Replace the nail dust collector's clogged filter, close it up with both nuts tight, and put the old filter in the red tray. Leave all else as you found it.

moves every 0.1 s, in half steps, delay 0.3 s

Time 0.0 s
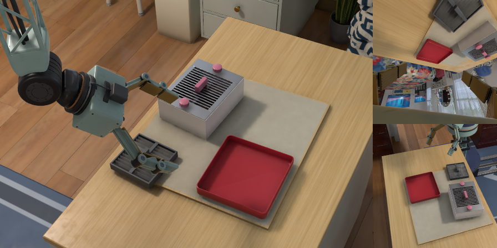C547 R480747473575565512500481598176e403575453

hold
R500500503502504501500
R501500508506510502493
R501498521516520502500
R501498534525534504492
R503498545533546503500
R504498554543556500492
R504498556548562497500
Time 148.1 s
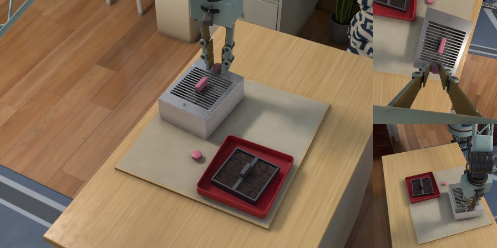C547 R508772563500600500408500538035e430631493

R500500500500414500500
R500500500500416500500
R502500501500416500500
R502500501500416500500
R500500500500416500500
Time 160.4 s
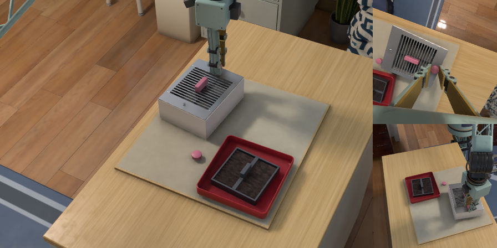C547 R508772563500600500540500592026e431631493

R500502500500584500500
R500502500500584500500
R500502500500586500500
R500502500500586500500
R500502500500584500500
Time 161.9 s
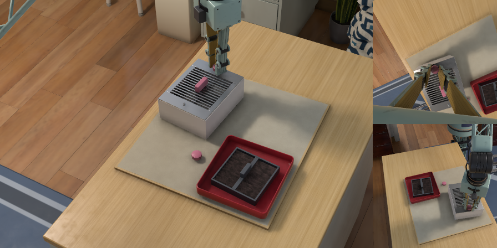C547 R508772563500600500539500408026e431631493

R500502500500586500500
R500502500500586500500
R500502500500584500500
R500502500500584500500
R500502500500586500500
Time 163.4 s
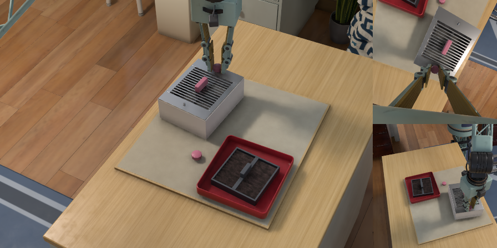C547 R508772563500600500406500535026e431631493

hold
hold
hold
R500498500500480500500
R500498500500448500500
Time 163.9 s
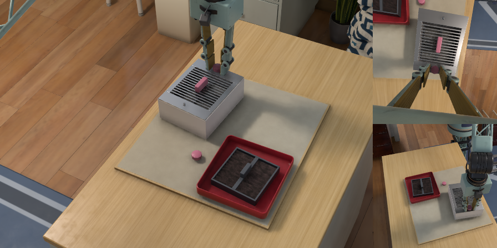C547 R508773563500600500417500555035e431631493

R500500500500424500500
R500502500500416500500
R500500500500414500500
R500500500500414500500
R500500500500416500500
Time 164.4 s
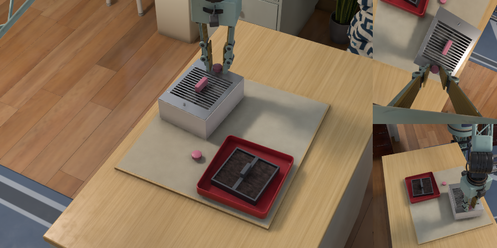C547 R508773563500600500402500519035e431631493

R500500500500416500500
R500500500500416500500
R500500500500414500500
R502500501500416500500
R500500500498416499500
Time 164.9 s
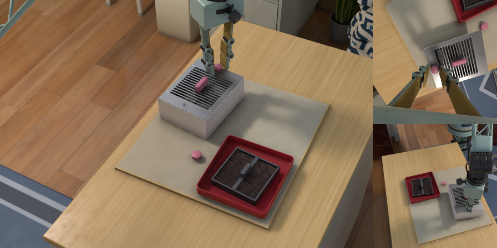C547 R508772563500600500417500444035e431631493

R500500500498416499500
R500500500500414500500
R500500500500414500500
R500500500500416500500
R499500502500416500500
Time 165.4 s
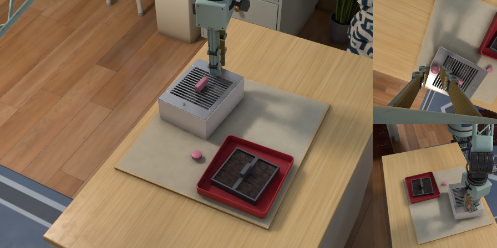C547 R507773563501600500480500402035e430631494

R500500500500416500500
R500500500500416500500
R500500500500414500500
R501500498500414500500
R500500500498416499500
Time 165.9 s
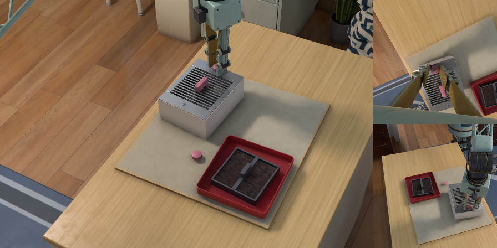C547 R507773563500600500554500416035e431631493

R500500500498416499500
R499500502500416500500
R501500498499416502500
R501500498500416500500
R500500500500416500500
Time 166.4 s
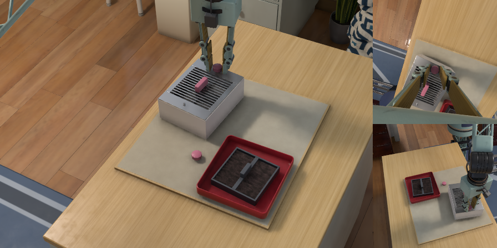C547 R507773563501600500598499478035e430631494

R500498500500414500500
R499500502500414500500
R500502500500416500500
R500500500500416500500
R500500500500416500500
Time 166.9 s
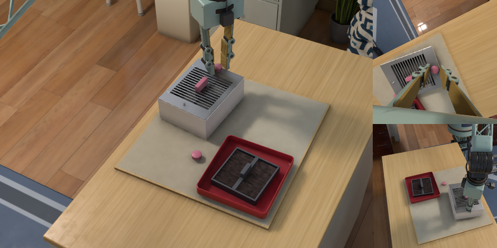C547 R508772563500600500585500553035e431631493

R500500500500420500500
R500500500500450500500
R500500500500482500500
hold
R500500500500500500485
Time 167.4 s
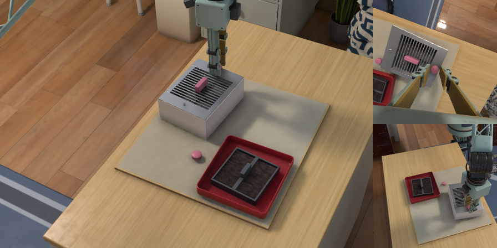C547 R508772563500600500527500596035e431631493

hold
hold
hold
hold
hold
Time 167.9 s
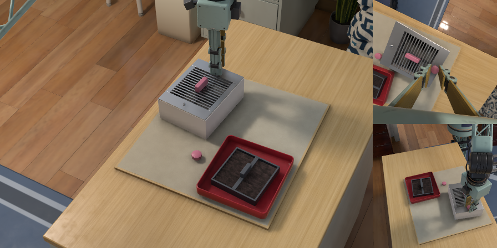C547 R508773563500600500524500597026e431631493

R500498500500536500500
R500500500500570500500
R500500500500586500500
R500498500500584500500
R500498500500584500500
R500498500500584500500
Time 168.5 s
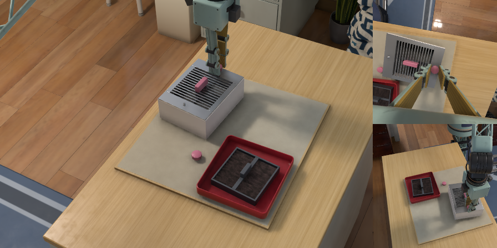C547 R508773563500600500554500584026e431631493

R500500500500586500500
R500498500500586500500
R500498500500584500500
R500498500500584500500
R500498500500584500500
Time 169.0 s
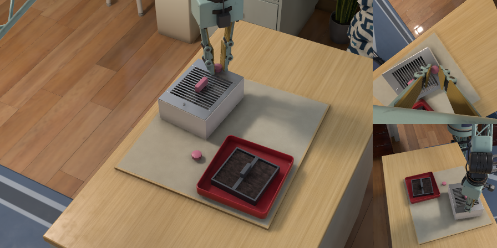C547 R508773562500600500597500522026e431631493

R500498500500586500500
R500498500500586500500
R500500500500584500500
R500500500500584500500
R500500500500584500500
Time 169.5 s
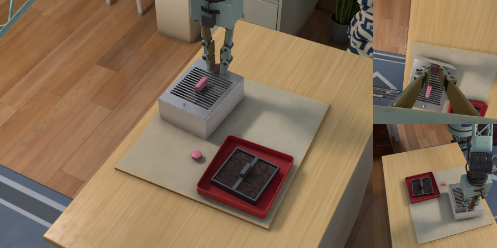C547 R508773562500600500585500448026e431631493

R500498500500586500500
R500498500500586500500
R500498500500584500500
R500500500500584500500
R500500500500586500500
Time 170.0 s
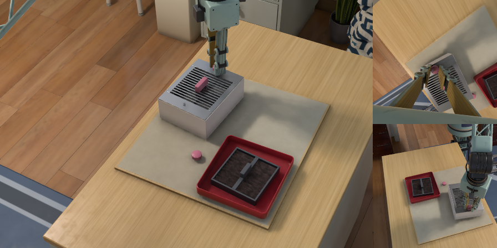C547 R508773563500600500524500403026e431631493

R500500500500586500500
R500500500500584500500
R500500500500584500500
R500498500500584500500
R500498500500584500500
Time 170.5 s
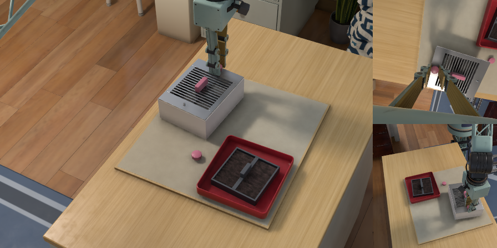C547 R508773563500600500449500414026e431631493

R500500500500586500500
R500500500500586500500
R500498500500584500500
R500498500500584500500
R500498500500584500500
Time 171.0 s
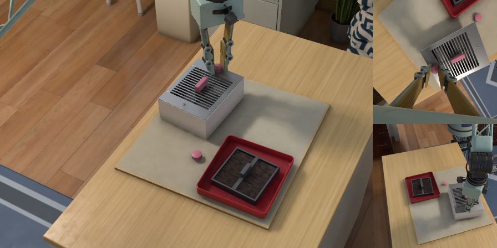C547 R508773563500600500403500474026e431631493

R500498500500586500500
R500498500500566500510
R500498500500532500509
R500498500500508500500
hold
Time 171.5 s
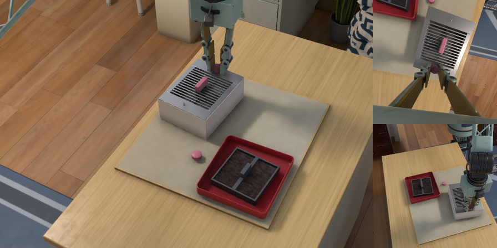C547 R508773563500600500412500548026e431631494

hold
R500502500
R500502500500482500500
R500500500500448500500
R500500500500424500500
R500500500500414500500
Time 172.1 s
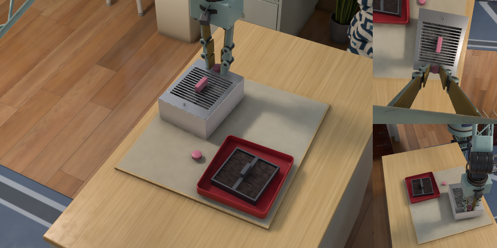C547 R508773563500600500416500555035e431631494

R500500500500414500500
R500500500500414500500
R500500500500416500500
R500500500499416502500
R500500500499416502500
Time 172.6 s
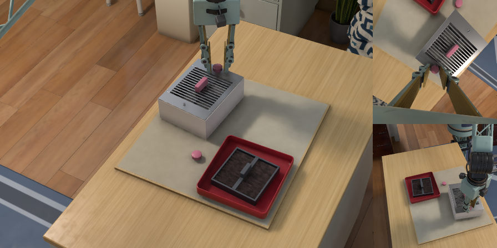C547 R508773563500600500400500495035e431631494

R500500500500414500500
R500500500500414500500
R500500500500414500500
R500500500500416500500
R500500500500416500500
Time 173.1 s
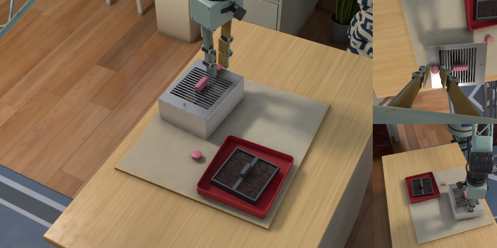C547 R508773563500600500433500426035e431631494

R500498500500414500500
R500500500500414500500
R500502500500416500500
R500500500500416500500
R500500500500414500500
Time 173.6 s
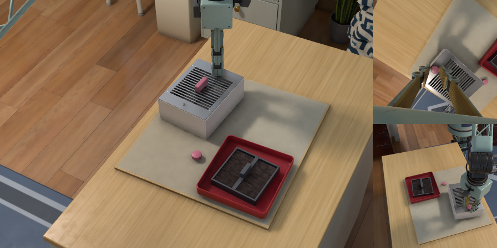C547 R508773563500600500504500400035e431631494

R500500500500414500500
R500500500500416500500
R500500500500416500500
R500500500500414500500
R500500500500414500500
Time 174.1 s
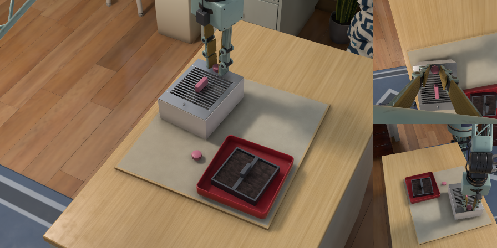C547 R508773563500600500573500432035e431631493

R500502500498416499500
R500500500500416500500
R500500500500416500500
R501500498500414500500
R498498499500414500500
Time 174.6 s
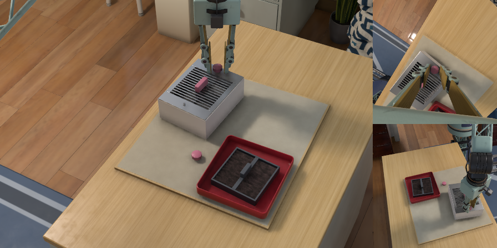C547 R508773563500600500600500503035e431631494

R500498500500416500500
R500500500500416500500
R500502500500414500500
R500502500500414500500
R500500500500416500500
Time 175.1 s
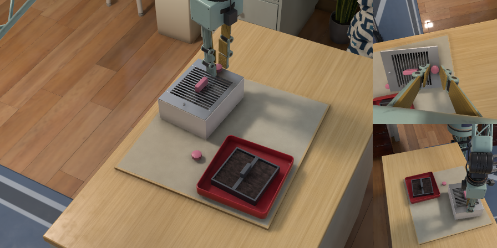C547 R508773562500600500569500572035e431631493

R500498500500416500500
R500498500500416500500
R500500500500422500500
R500502500500452500500
hold
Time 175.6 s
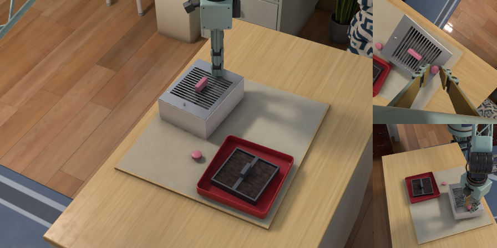C547 R508773562500600500499500600035e431631493

hold
R500500500500502500481
hold
hold
hold
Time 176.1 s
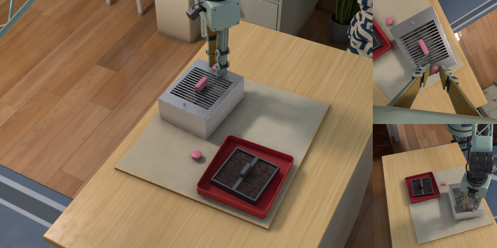C547 R508773562500600500462500593035e431631493

hold
hold
hold
hold
R500500500500534500500
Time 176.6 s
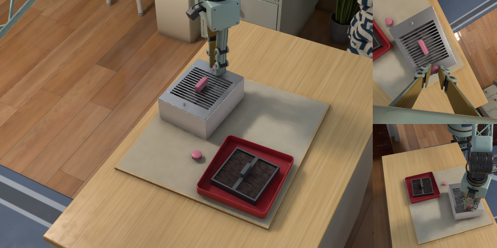C547 R508773563500600500463500593026e431631494

R500500500500568500500
R500500500500584500500
R500500500500584500500
R500500500500584500500
R500500500500584500500
R500500500500584500500
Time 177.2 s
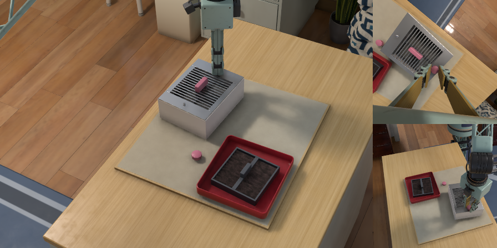C547 R508773563500600500509500600026e431631494

R500500500501584498500
R500500500501584498500
R500500500500584500500
R500500500500582500500
R500500500500582500500
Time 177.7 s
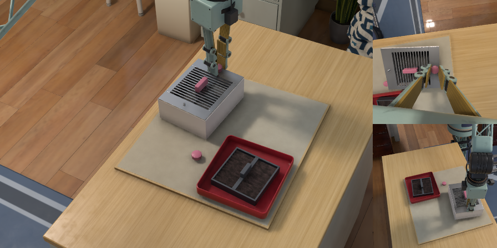C547 R508773563500600500576500565026e431631494

R500500500500584500500
R500500500500586500500
R500500500500584500500
R500500500501584498500
R500500500501584498500
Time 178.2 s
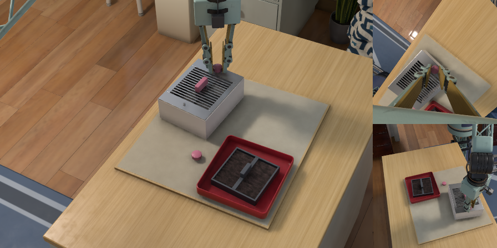C547 R508773563500600499600500495026e431631494

R500500500501584498500
R500500500500584500500
R502500501500584500500
R500500500500584500500
R500500500500584500500
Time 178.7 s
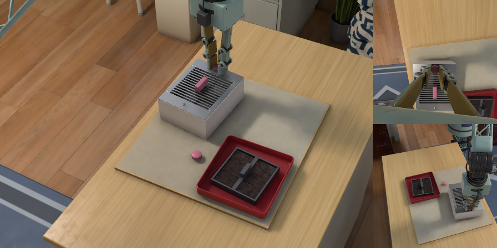C547 R508773562500600500568500427026e431631493

R500500500500584500500
R500500500500572500500
R500500500500552500500
R500500500500540500500
R500500500500536500500
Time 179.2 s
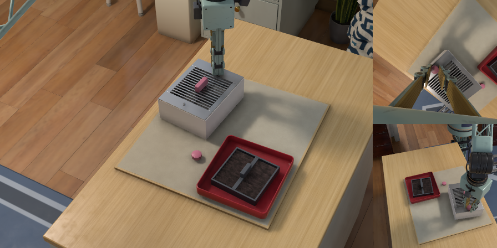C547 R508773563500600500498500400026e431631494

R500500500500536500500
R500500500500536500500
R500500500500536500500
R500500500500536500500
R500500500500536500500
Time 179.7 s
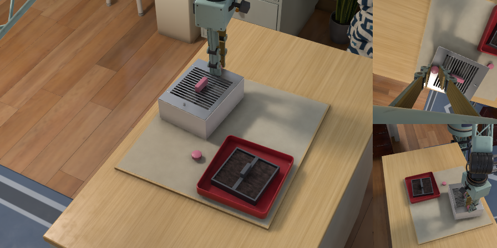C547 R508773563500600500462500407026e431631494

R500500500500536500500
R500500500500536500500
R500498500500536500500
R500498500500536500500
R500498500500538500500
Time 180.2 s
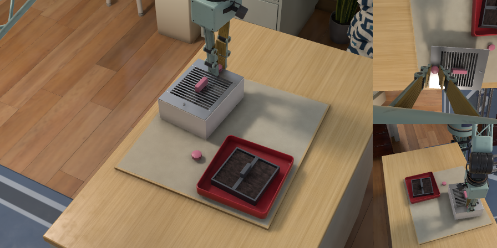C547 R508773563500600500434500425026e431631494

R500498500500538500500
R500498500500538500500
R500498500500538500500
R500498500500538500500
R500498500500538500500
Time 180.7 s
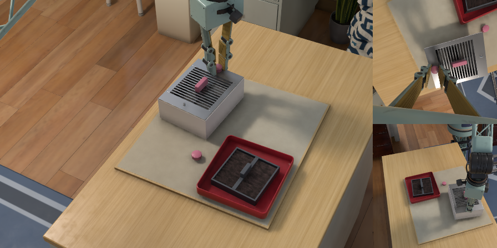C547 R508773563500600500413500450026e431631494

R500498500500538500500
R500500500500534500500
R500500500500524500500
R500500500500518500500
R500500500500500500500
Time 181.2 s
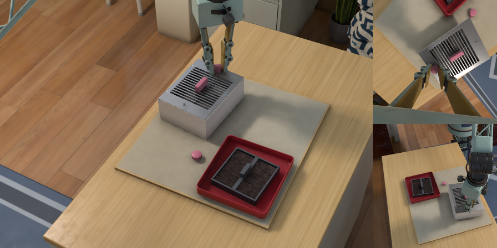C547 R508773563500600500402500480026e431631494

hold
hold
hold
hold
R500500500500498500514
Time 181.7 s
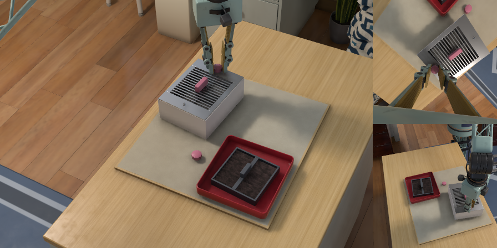C547 R508773563500600500401500486026e431631494

hold
hold
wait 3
R500490500
R500478500500498500500
R500466500500494500500
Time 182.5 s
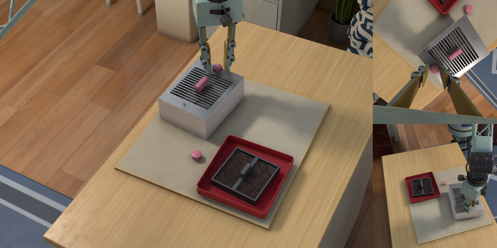C547 R508773563500600500401500485040e431631494

R500462497500488500500
R497466488500474500500
R492470474500458500500
R490476457500444500500
R486484443499438502500
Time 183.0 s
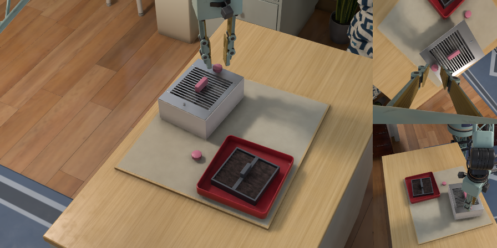C547 R507766562500600500402500479040e429628492

R484488432499436502500
R482494428499434502500
R482496425499434502500
R482498425499436502500
R482500422497436500500
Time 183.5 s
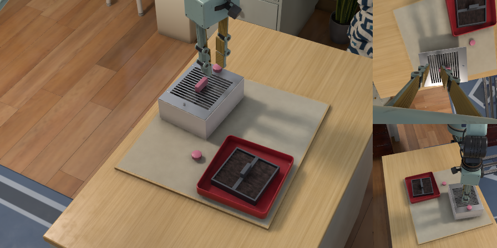C547 R504762549501600501426501432040e427616485

R483500424497436500500
R481500427496436502500
R482500425496436502500
R482500425496436502500
R482498425499436502500
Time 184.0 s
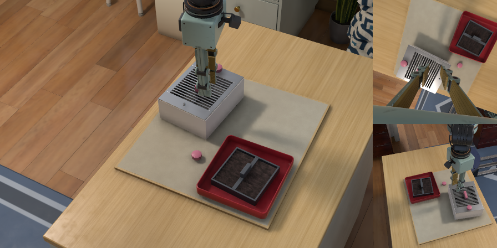C547 R499761529501600501477502403040e425604474

R484506429498436503500
R485512435496436502503
R487524445497434500500
R488534450497434500500
R491546460497434500500
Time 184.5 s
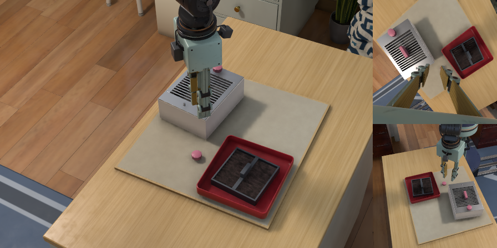C547 R495762510500600501535501406040e423596463

R493560469497436500500
R495566481497440500500
R497564490499448502500
R498548499500464500500
R500532500500478500500
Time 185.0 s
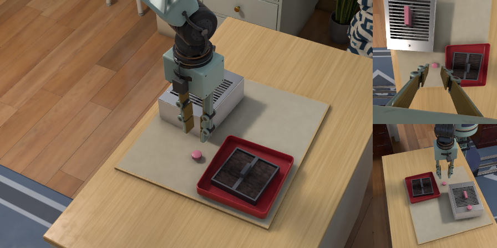C547 R492774499500600500582500442043e427597460

R498514499
hold
hold
hold
hold
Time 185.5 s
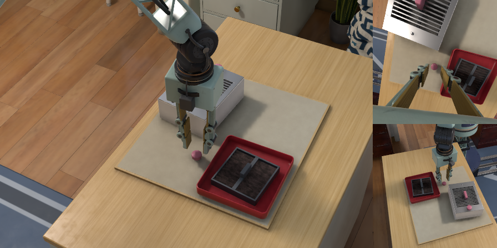C547 R492783498499600500593501464043e432604462

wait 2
R499510502
R499524502500498500497
R499536502
R498540499500500497496
R498534499
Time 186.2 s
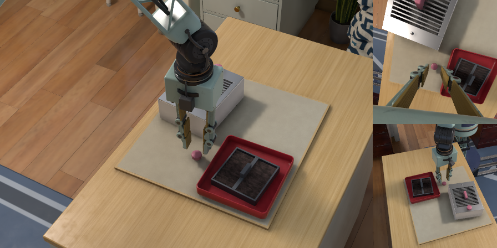C547 R492783498500600500593500463043e432604462

R500526500
R500514500500500500500
hold
hold
R500498500500500500481
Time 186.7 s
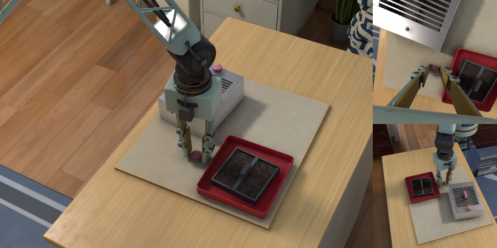C547 R492792498500600500593500464039e435609465

hold
hold
hold
hold
hold
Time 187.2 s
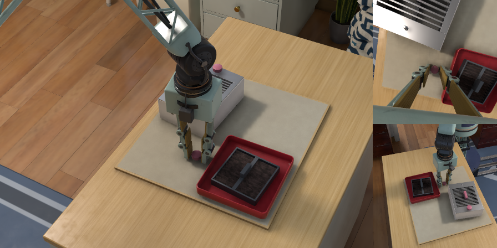C547 R491793498500600500593500464030e436610465

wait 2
R500490500
R500478500500496500500
R500466500500482500500
R499458502500468500500
R499442502500452500500
R500426500500438500500
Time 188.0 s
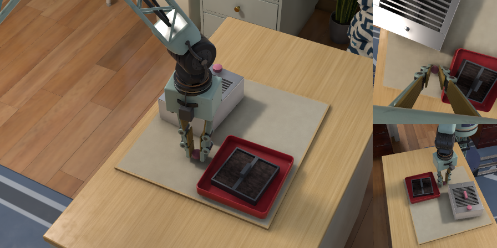C547 R492791498500600500594500465026e435608464

R499424502499430502500
R497428508499430502500
R494436518499430502500
R490444525499428502500
R488456539499428502500
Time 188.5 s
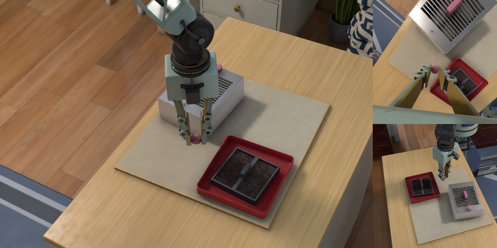C547 R491775499501600500599499511026e428598460

R482468547499428502500
R479480560500428500500
R477490568500428500500
R474498573502428501500
R475506572502430501500
